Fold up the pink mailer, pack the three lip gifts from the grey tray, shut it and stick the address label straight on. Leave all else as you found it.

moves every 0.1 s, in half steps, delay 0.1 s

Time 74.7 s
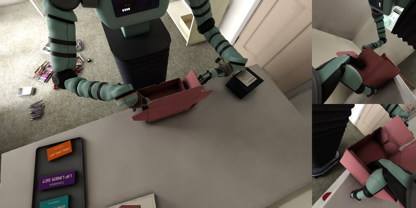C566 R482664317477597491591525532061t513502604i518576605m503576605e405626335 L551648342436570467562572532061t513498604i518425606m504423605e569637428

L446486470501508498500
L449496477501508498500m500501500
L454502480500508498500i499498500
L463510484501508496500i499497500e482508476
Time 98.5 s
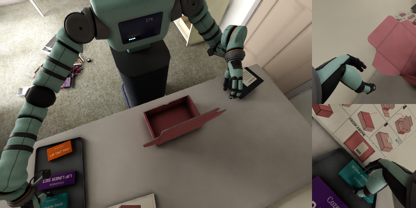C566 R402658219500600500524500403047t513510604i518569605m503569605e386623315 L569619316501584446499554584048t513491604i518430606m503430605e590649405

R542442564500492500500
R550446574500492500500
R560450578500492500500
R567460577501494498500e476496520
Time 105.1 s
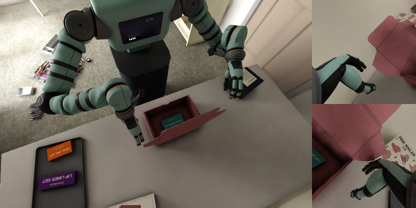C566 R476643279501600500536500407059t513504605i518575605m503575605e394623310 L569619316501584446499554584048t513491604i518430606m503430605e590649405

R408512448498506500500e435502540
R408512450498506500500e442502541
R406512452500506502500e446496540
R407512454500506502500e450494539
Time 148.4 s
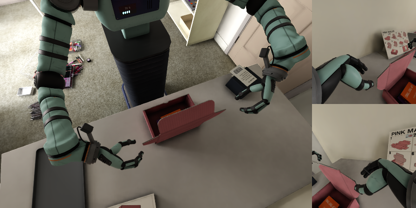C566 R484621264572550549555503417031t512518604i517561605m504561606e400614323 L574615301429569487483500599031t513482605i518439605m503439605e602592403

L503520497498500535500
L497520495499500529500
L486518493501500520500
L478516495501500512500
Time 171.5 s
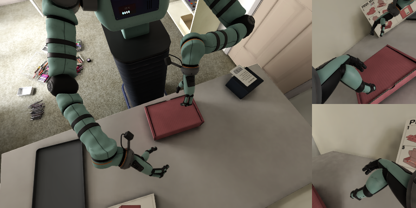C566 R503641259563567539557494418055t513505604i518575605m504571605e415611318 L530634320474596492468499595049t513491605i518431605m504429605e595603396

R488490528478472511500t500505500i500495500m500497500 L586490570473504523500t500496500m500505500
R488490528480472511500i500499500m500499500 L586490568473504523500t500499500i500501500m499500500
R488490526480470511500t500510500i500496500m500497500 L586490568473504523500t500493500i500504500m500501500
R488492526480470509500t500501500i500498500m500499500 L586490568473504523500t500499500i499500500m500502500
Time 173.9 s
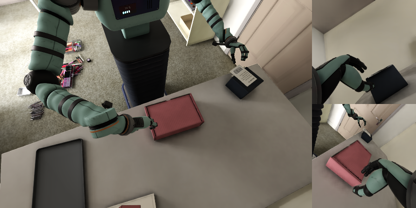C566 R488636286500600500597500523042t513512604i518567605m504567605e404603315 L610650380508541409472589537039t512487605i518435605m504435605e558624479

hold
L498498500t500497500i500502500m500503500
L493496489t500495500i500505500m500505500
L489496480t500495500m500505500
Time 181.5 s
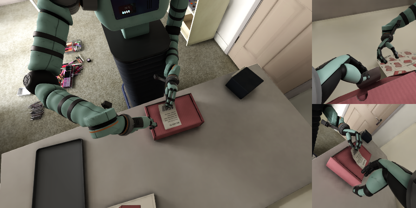C566 R487636286500600500597500523042t513512604i518567605m504567605e404603315 L512645313475536410476587542000t513463603i517455605m504455605e524648435

hold
hold
hold
R523502509500506500500 L500496502509500504500
R549508515500514500500 L500494502518500506500
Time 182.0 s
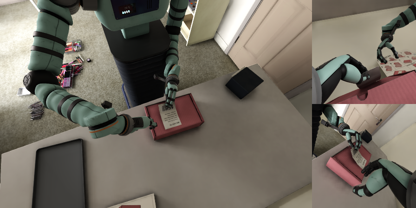C566 R488636286500600500598500522042t513512604i518567605m504567605e405603315 L512645314475537411476587543000t513463603i517455605m504455605e524648435

R569512521500520500500 L502492501524502507500
R582514526500522500500 L502492501528502506500
R588516526500524500500 L502494501530502507500
R586520525500524498500 L502494501530502507500
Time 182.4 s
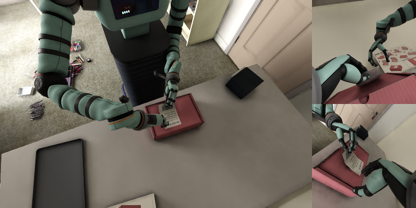C566 R504640291499600500600501507042t513512604i518567605m504567605e417606315 L512644314472552420472576559000t513463603i517455605m504455605e527648434

R569524521500520498500 L500494502528502506500
R549526517498514499500 L499494502524500505500t500486494i499514493m499507496
R529526512498508499500 L499496502513500501500
R512526507500504500500
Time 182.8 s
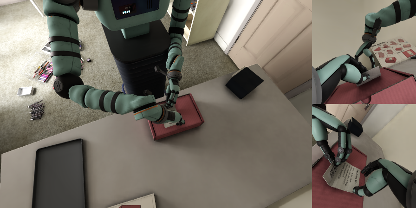C566 R517646294500600500600500494042t513512604i518567605m504567605e425609316 L512644314468565431469562572000t513463603i517455605m503455605e529648432

R503520503 Li499513494m501506498
R499514502
R499510502
Li502515493m501506497
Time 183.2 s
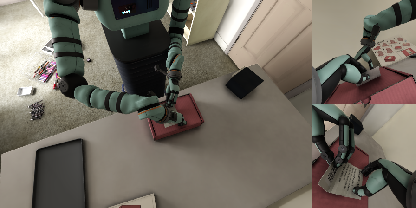C566 R518649295500600500600500493042t513512604i518567605m503567605e426610317 L512644314468565431469562573000t512463604i514455604m503455606e529648432

R498510500 L502498500
Rm500501501
hold
Ri500501501
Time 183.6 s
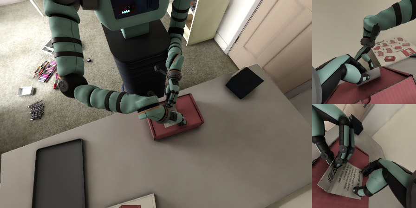C566 R518649295501600500600499493042t513512604i518566605m503566605e426611317 L512644314468565431469562573000t512463604i515456604m504455606e529648432

L502498500
hold
L502498500
hold
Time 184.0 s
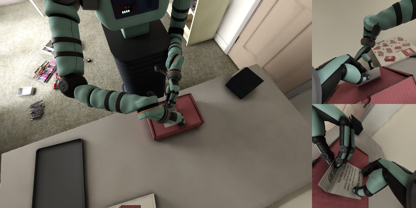C566 R518649295501600500600499493042t513512604i518566605m503566605e426611317 L512644314468565431469562573000t512463604i515456604m504455606e529648431

Rt499500500
Rm500502501
R498504500t499500501i500502500
R498496500 Lt500486494i501514493m500506496
R490486500500498500500
R480478501499494496500 Li500513494
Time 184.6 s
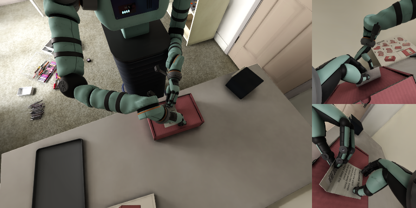C566 R518648295501600500600499493043t512512605i518567606m504567606e425610317 L513645314468565431469561573000t513463604i519456605m503455605e529648431

R464480502500492492500t500500499i500499500m500499500 Li497509496
R447486502501488487500m500499499
R436492501501484485500
R430498498501484485500e435520522 Li498511495
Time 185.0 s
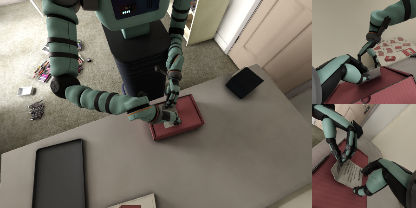C566 R509645294508600501600492501042t512512604i518567606m504567605e413611318 L512644314468565431469562573000t512463604i518456605m503455605e529648432

R436504499501484485500e442520526
R445508501501486485500
R459510499500490490500 Lt501485494i500512494
R475518500501494496500
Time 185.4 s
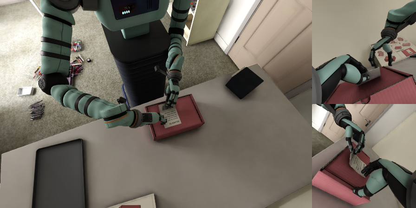C566 R496647294519598502597481511043t512512604i518567606m504567605e402615323 L512644314468565431469562573000t512463604i517456605m503455605e529648432

R488520501 L502494500
R497516503500498500500 L503488497i497508496
R500510502 L503480495
L503476493
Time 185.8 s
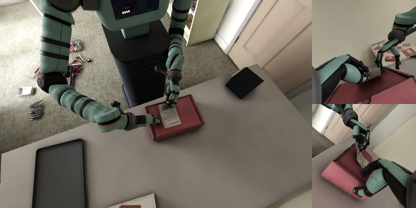C566 R494650294521598503597479514042t512512604i518567606m504567605e401617325 L513643313468565431469562573000t512464604i519456604m503455605e529648430

L504474493t501485493i498511495
Rm500500501 L506474490
L506474490
L504476489e515500478
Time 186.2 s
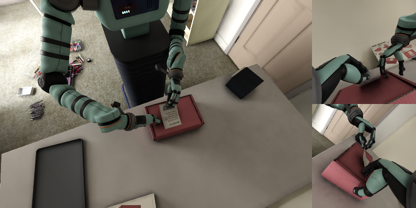C566 R494651294521598503597479514043t512512604i518567606m504567605e401617325 L513638311468565431469562573000t512463604i518456605m503455605e530648426

L504480489e522500478
Rm500500501 L504482489e520500479
L505482488e518498479
L505480488e517498477
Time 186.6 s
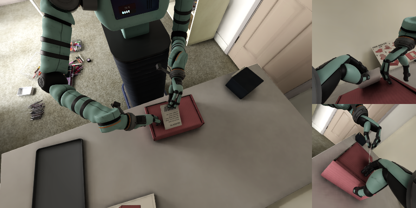C566 R494650294521598503597479514042t512512604i518567606m504567605e401617325 L514634308468565431470562573000t512463604i518456604m503455605e534648421

L504480489e519496477
Rm500500502 L504482491e520496479
L506484490e520496479
L505486488e518496479
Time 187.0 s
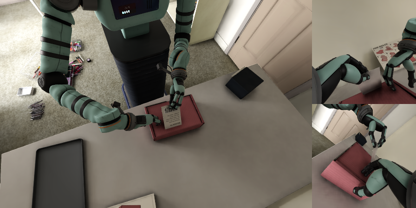C566 R494650294521598503597479514042t512512604i518567606m504567605e401617325 L515630305468565431469562573000t512463604i518456604m503455605e538647417

L505484488e518494479
L505486488e518494479
L505488488e520494479
Rm499501500 L505488486e520494479
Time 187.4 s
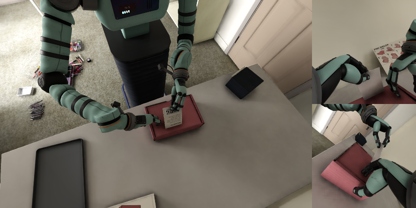C566 R494650294521598503597478514042t512512604i518567606m504566606e401617325 L516628302468565431469561573000t512463604i518456604m503455605e542646413

L505488486e520492479
L505492486e520492481
L504494491e515494486
Rm500501501
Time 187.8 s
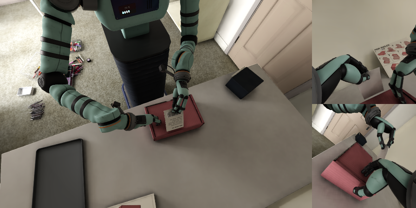C566 R494650294521598503597479514042t512512604i518567606m503567605e401617325 L517626299468565431469562573000t512463604i518456604m503455605e546645409

hold
hold
L500498502t503485494i499512495
hold
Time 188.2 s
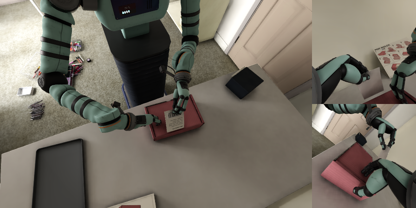C566 R494650294521598503597479514042t512512604i518567606m503567605e401617325 L517626299468565431469562573000t512463604i518456605m503455605e547645409

hold
L499498502
Li497510495
L500498502
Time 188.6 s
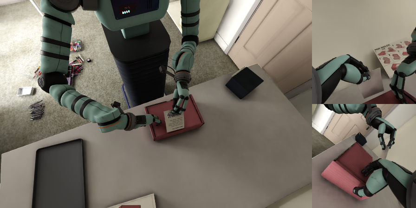C566 R494650294521598503597479514042t512512604i518567606m503567605e401617325 L517626299468565431469562573000t513464604i520457605m503455605e546645409

hold
L500500502
L499504504500498502500
L497510507500496502500e496502509
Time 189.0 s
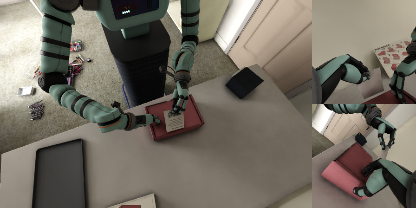C566 R494650294521598503597479514042t512512604i518567606m503567605e401617325 L517627299468565431469562573000t513464604i519456605m503455605e546645409

R500504502 L495516514500494500500e505502513
L494520518e509502519
L493522524500498500500e513502522
L492524527500498500500e518502523
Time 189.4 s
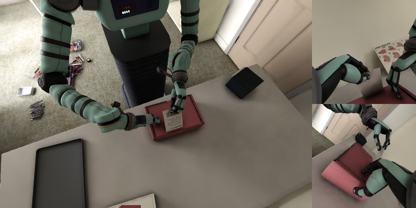C566 R494650294521598503597478514042t512512604i518567606m503567605e401617325 L516631302470565430467561572000t513464604i519456605m503455605e547645414

L494526526e518502523
L493526524i497511494e508502525
L495526522
L496528519
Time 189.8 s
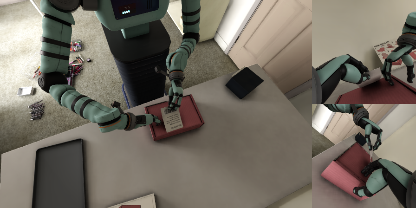C566 R494650294521598503597478514042t512512604i518567606m503567605e401617325 L514637307471565430466561571000t512463604i517456604m503455605e549646419

L497526515i500513494
Rm501501502 L496524511
L498518509
L499514506
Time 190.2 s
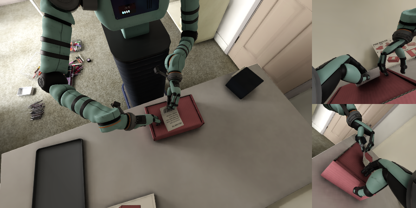C566 R494650294521598503597478514042t512512604i518567606m503567605e401617325 L513643310471565430466561571000t512463604i514456604m503455605e547647424

Rm500502501
L500500502
hold
hold
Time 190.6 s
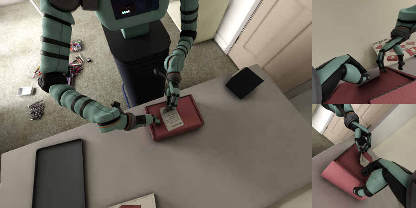C566 R494650294521598503597478514042t512512604i518567606m504567605e401617325 L513645311471565430466561571000t512463604i514456604m503455605e546647424

L500498502500504500500
L501498504500506500500
L503496503500508500500
L503496503500508500500i502514493m501505497
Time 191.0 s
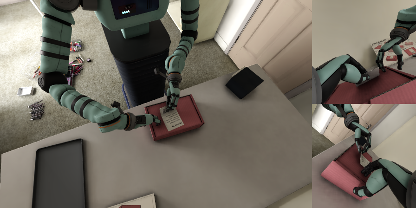C566 R494650294521598503597478514042t512512604i518567606m504567605e401617325 L513645311469565431468561572000t512464604i514456604m503455605e550646424

L503498503500508500500
Rm500502501 L501498504500510500500
L500496502500508500500t501484493i498511495m500506498
L500496502500506500500
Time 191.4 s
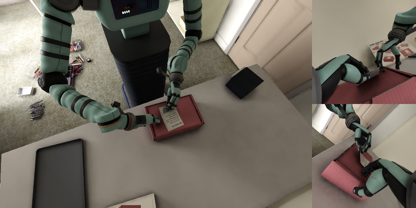C566 R494650294521598503597478514042t512512604i518567606m504566605e401617325 L513644311465566433473561574000t513464604i519457604m504455605e555645423

L500498502500504500500
Li500512494
hold
hold
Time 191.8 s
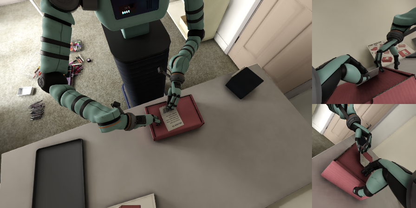C566 R494650294521598503597478514043t512512604i518567606m504567605e401617325 L513645311463566434475561575000t512464604i517456604m503456605e556644422

L502490500500496500500
L501482496500492500500
L503476493500490500500
L504472489500488502500
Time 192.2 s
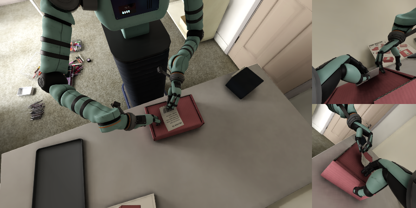C566 R494650294521598503597478514042t512512604i518567606m503567605e401617325 L513642310466566433472561574000t512464604i518456604m503456605e553645421

L505472486498488500500
L503474487498492500500e490500482
L505474488500496500500
L507476488
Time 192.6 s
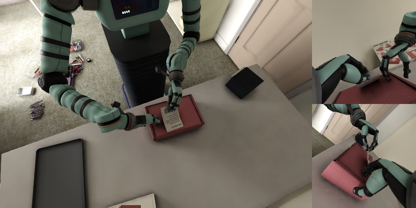C566 R494650294521598503597478514043t512512604i518567606m504567605e401617325 L514637307470565430467561572000t512464604i518457604m503455606e551645418

L507478486
L507478486
L507480486
L507480486
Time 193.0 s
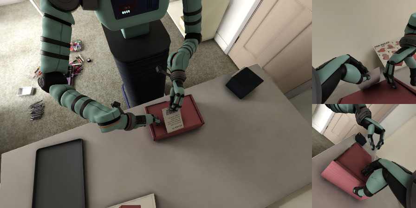C566 R494650294521598503597478514042t512512604i518567606m504567605e401617325 L516632304471566430467561572000t512464604i518457604m503455606e552644413

L507482486
L507482488
L507482488
L507484488
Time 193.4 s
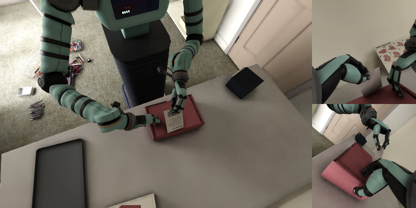C566 R494650294521598503597478514042t512512604i518567606m504567605e401617325 L517629301471566430467561572000t512464604i518457604m503455606e553643409

L506488490i499511495
L503490495498500500500
L500494502491500498500
L498500509485502497500
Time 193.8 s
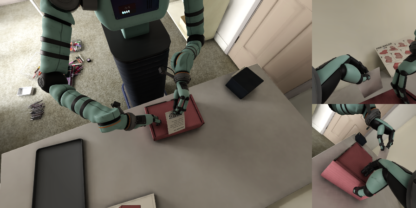C566 R494650294521598503597478514042t512512604i518567606m504567605e401617325 L518627299471565429467562571000t512464604i518456604m503455606e554642408

Rm499502501 L495506515476506495500
L492508520470506495500
L491508521470506495500
Rm500502501 L492510520470508493500
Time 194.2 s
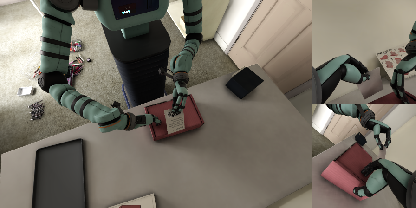C566 R494650294521598503597478514042t512512604i518567606m503567605e401617325 L517628302471552420472575559000t512464604i518456604m503455606e549645417

L494514518472508494500
L493518516478506495500
L493522514485504497500
L495524514492502500500
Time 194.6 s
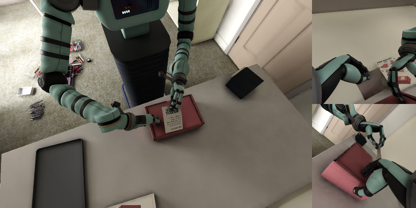C566 R494650294521598503597478514043t512512604i518567606m503567605e401617325 L515631305469538413478586546000t512464604i518456604m503455606e536648424

L497526513
L497528515
L496528517
L498526517
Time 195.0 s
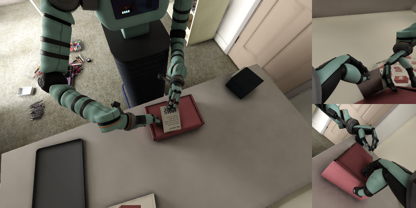C566 R494650294521598503597478514043t512512604i518567606m503567605e401617325 L514638308468536412478587544000t512464604i518456604m503455606e529648429

L497524515
L497522513
L498516511t502483492i498510495
L500510508
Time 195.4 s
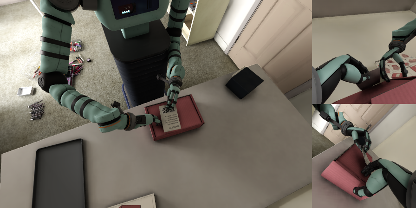C566 R494650294521598503597478514043t512512604i518567606m503567605e401617325 L513643311468536412478587544000t512464604i518456604m503455606e524648431

Rm500501502 L501504506e503500503
Lt503484493i501512494e504502501
hold
hold
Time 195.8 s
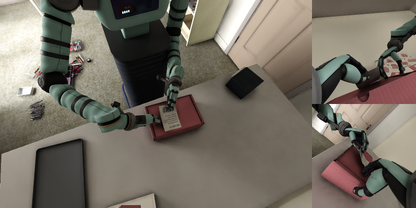C566 R494650294521598503597478514042t512512604i518567606m503567606e401617325 L513645312468536412478587544000t513463604i519456604m503455606e524648432

L500498500t501484493i497509496m500506496
Rm501502501
L500498502500498498500
L500498502500496498500t502484493i498511495m501506497
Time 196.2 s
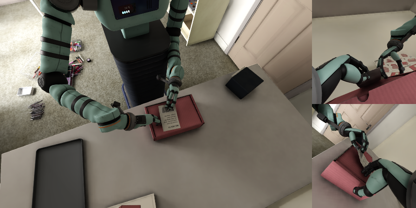C566 R494650294522598503597478514042t512512604i518567606m504567606e401617325 L513645311468536412478587544000t513463604i519456604m503455605e524648432

L500496502501494498500e492498502
Rm500502501 L500496502501492496500e493498504
L501498504501492496500
L500498502501492496500
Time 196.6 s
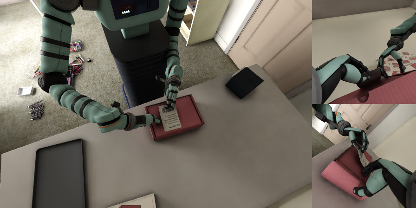C566 R494650293521598503597478514043t512512604i518567606m504567605e401617325 L513645311474537411479588543000t513463604i520456604m503455605e521647433

hold
hold
hold
R502496501500502502500m500501500 L502496501509500504500
